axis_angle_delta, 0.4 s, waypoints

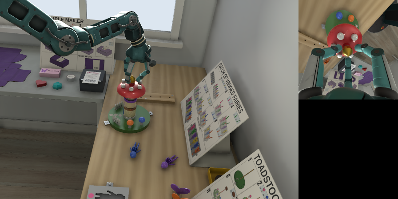R 601 -87 225, -13 12 -98, -72 67 17, 40, tips 0 -28 153, 25 14 153, -24 14 152. Base. Camera -110 -695 785, 66 47 -58, 63 -77 10

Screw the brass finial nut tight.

position: 0.0 -0.1 -0.3; rotation: -0.01 -0.01 1.00 13.8; gripper: 4.0; thumb: 0.0 0.0 -0.1; index: 0.0 0.0 0.0; middle: 0.0 0.0 0.0
base: 0.0 0.0 0.1
